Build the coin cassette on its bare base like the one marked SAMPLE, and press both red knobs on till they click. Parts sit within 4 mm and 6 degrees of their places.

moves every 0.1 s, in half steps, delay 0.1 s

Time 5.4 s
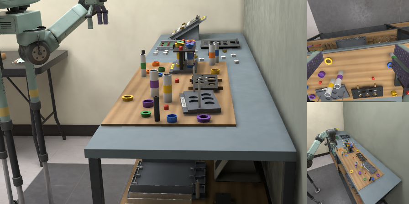C518 R443558691500600500527500596120e428540769

hold
B503499502
B511497506
B521494511
B532492517
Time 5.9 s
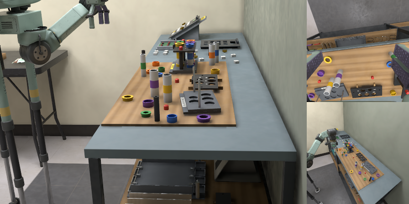C518 R446558691500600500526500597120e429540769

B542489522
B551487527
B556486530
B562485533
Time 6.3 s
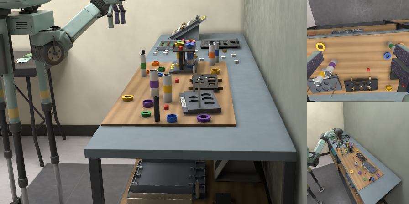C518 R469558691500600500518500598120e447540767

B565484535
B566484535
B566484536
B564485535
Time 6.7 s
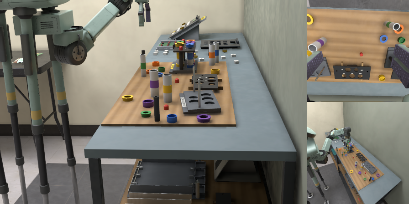C518 R499558694500600500508500600120e469540768

B559486532
B552487528
B545488524
B535491519
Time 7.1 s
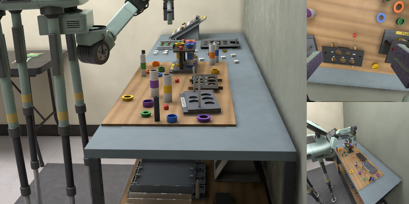C518 R521558699500600500500500600120e483540769

B526493514
B516496509
hold
hold
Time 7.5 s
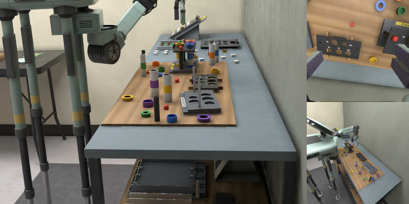C518 R531558701500600500496500600120e492540771

hold
hold
hold
hold
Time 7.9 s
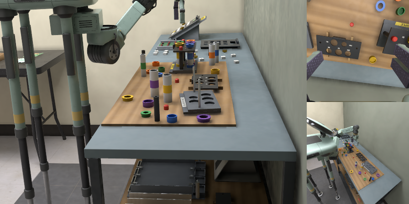C518 R531558701500600500496500600120e492540771

R494498511500500500460
R488500524500500500460e477500518
R482522539500498500460e467516534
R475546549500498500460e463536546
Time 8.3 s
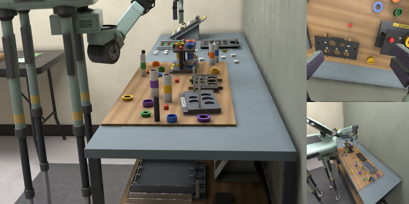C518 R529558705500600500496500600114e490540773

R473562559500498500460e454548556
R469566562500500500460e432534554
R468568564500500500460e419532552
R468568564500498502460e410524543
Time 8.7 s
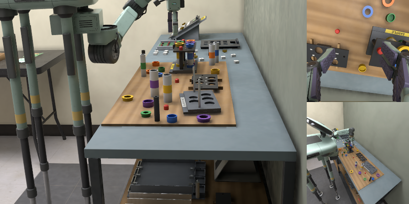C518 R522573719501600500495500600075e475550786

R470568564e411528539
R469566562500498500500e407522529
R470568564e407526525
R470566564502498500500e406520517
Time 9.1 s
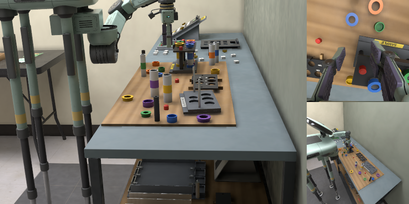C518 R516588733500600500494500600044e455556794

R471562559e417524511
R472558553e424522506
R478552542e435512500
R486542529500498500500e453504497
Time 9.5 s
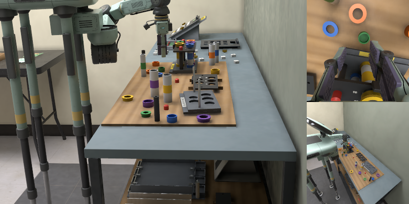C518 R510600743500600500493500600044e442560795

R493528517
R497516509
R498508502
hold
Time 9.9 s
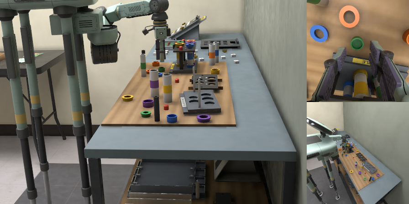C518 R509605746500600500492500600044e435561795

R500500500
hold
R500502500
R498516498
R497532496
R500540498
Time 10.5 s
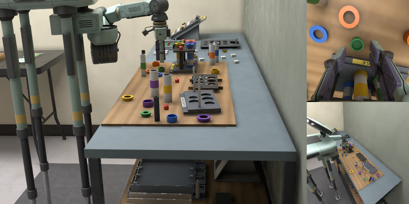C518 R509608746500600500492500600044e435563796

R500538500
R500526500
R500516500500500500460
R500510500500500500460
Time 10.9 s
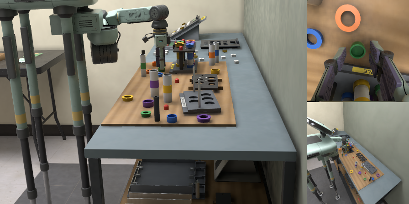C518 R509614746500600500492500600045e435566797

R500506500500500500460
R500502500500500500460
hold
hold
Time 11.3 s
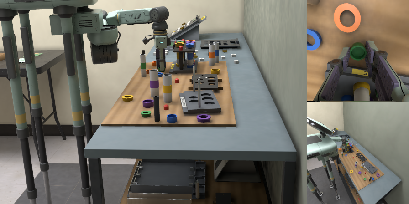C518 R509616746500600500492500600030e435567797

hold
hold
R501480494
R502460486
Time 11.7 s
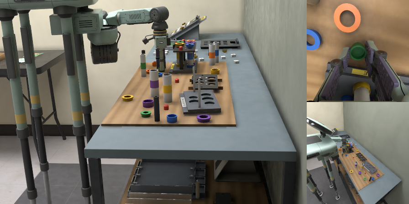C518 R509616746500600500492500600029e435567797

R508450460e531456491
R516450435500500500500e555444487
R521450416e572438482
R523452405500500498500e582442479
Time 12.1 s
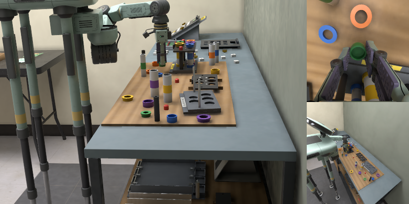C518 R510606738500600500492500600029e441558795

R523458401e600466480
R524464397e609474474
R524472397498500498500e618484467
R524478395e625492458
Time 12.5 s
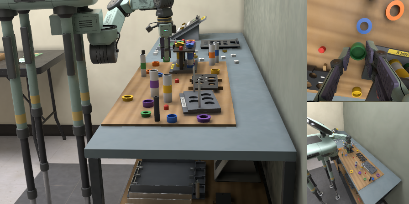C518 R515597717501600501492499600029e462549789

R526480395499500496500e626498449
R525482393e624500438
R525480391e620504428
R524480395e604500418
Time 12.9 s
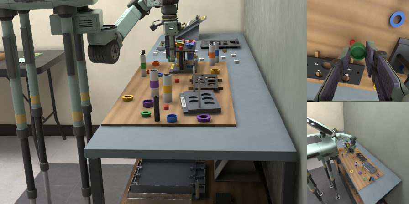C518 R520592695503600501492499600029e489547778

R526480395497502496500e595502412
R526480395e582498408
R524480395499500496500e568488404
R524480395e565498398
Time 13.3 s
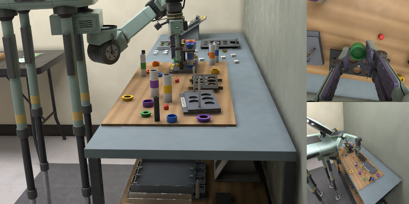C518 R525588672504600501493500600029e510547759

R525480393e556498394
R526484397e538490399
R526486397499500496500
R526494395
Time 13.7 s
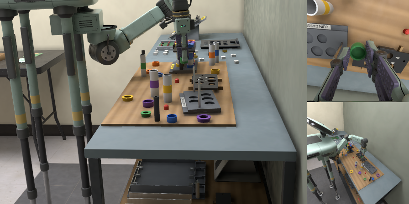C518 R530584649504600501492499600029e521545736

R523520403497500496500e533528405
R521546416e534546422
R517572441e526544449
R512582462
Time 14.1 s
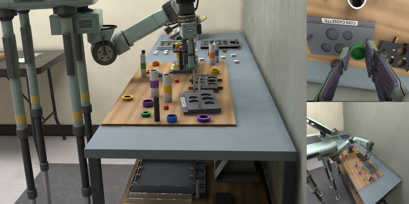C518 R535589627506600501492499600029e528550713

R507576481
R504560489500500498500
R501538496
R502520498
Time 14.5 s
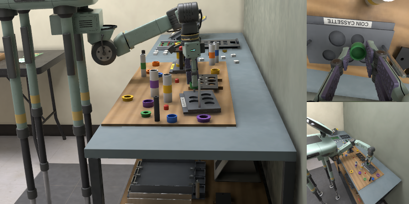C518 R536603622507600501492500600029e530555711

R502510500
hold
hold
hold
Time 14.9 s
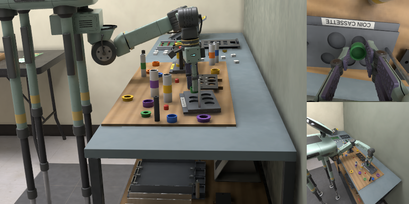C518 R536606622507600501492500600029e531556711

R496512503
R492524503
R494524503
R498516500
R498512500
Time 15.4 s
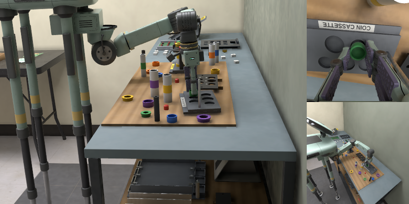C518 R535610622507600501492500600029e531558712

R498510500498502502500
R500508500499502506500
R502508500500500510500
R502508500500500510500
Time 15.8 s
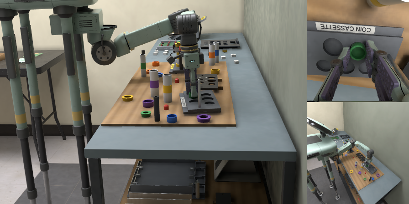C518 R535612623505600500493500600029e532559712

R504508499499500506500
R502504500
hold
hold
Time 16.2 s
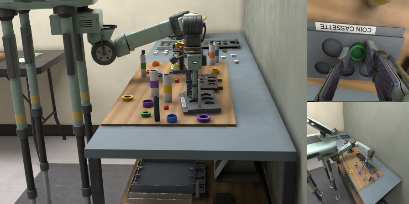C518 R536613622500600500493500600029e532562712

R500502500500500500510
R500502500500500500508
hold
hold
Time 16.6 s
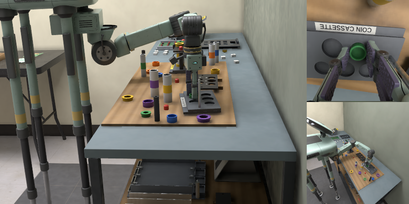C518 R536613622500600500493500600037e532562712

R498488500
R498468500
R488448498500500500518
R473432496
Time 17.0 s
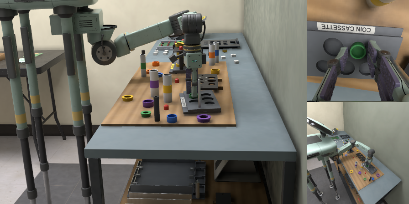C518 R535610622500600500493500600037e532560712

R457420495
R444414493
R425432490
R407464487
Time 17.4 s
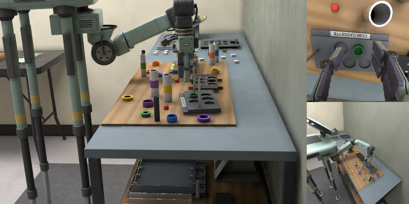C518 R527594622500600500493500600055e529552710

R395490487
R393504487
R405526489e506520465
R428554491e517542469
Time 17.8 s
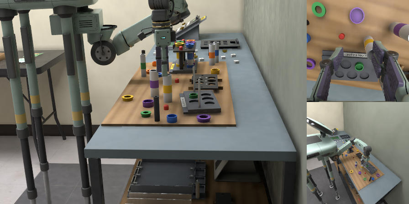C518 R506589619501600500493500600055e526546705

R452568493
R469562495
R481544497
R492528499
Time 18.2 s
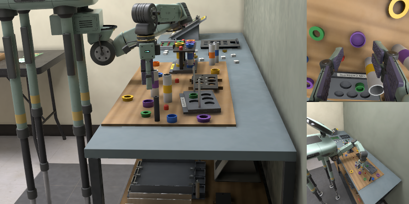C518 R494601618501600500493500600055e529553700

R496516501
hold
hold
hold
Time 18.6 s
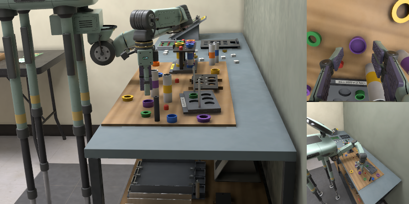C518 R493606618500600500493500600055e529554700

R502516500
R504534501
R504542501
R502538502
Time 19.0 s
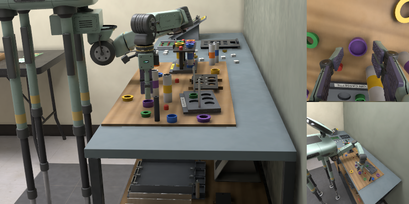C518 R493611618500600500493500600055e530557700

R500528500
R500518500500500500460
R500508500500500500460
R500504500500500500460
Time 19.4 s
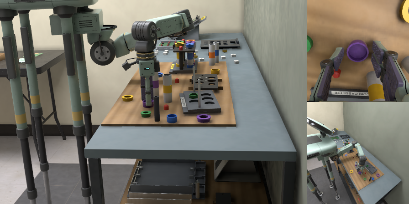C518 R493615618500600500493500600051e531559700

R500502500500500500460
R500502500500500500460
hold
hold
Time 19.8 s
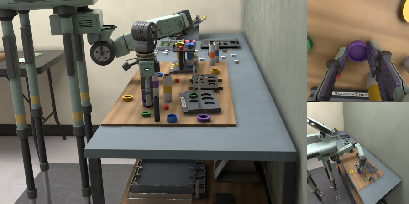C518 R493616618500600500493500600039e531559700

R502480500
R504456501
R512430500
R524416500
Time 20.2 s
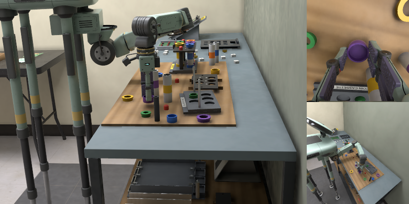C518 R495607618500600500493500600039e530556701

R534406499
R542404499500500498500
R567428499
R593456499501500496500
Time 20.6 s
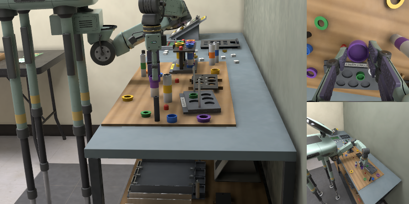C518 R502590617501600500493501600039e528550702

R605494499501500496500
R609520497501500494500
R605540497
R599550498499500494500
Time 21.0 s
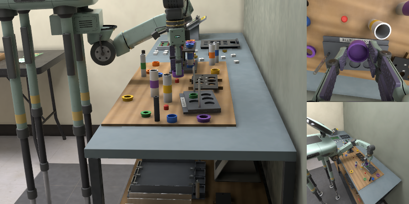C518 R524589617503600501493500600039e528552704

R595556499499498494500
R583552499
R567546499499500496500
R548540498
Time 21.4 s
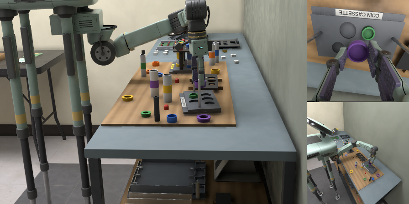C518 R544601617505600500492500600039e531559704

R528530499
R514520500502500498500
hold
hold
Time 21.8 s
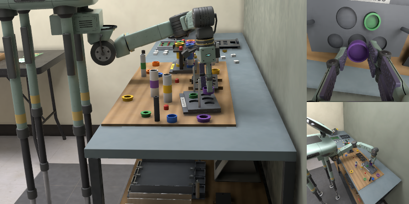C518 R548606617507600501493500600039e532561704

hold
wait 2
R498512498
R495524497
R496526499
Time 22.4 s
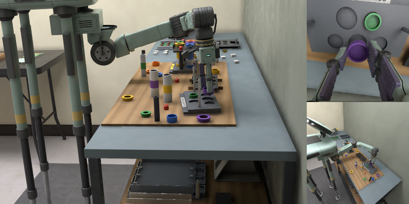C518 R548606616507600501493500600039e532562704

R498518500
R498512500498500500500
R498508500498500502500
R500508500499500506500
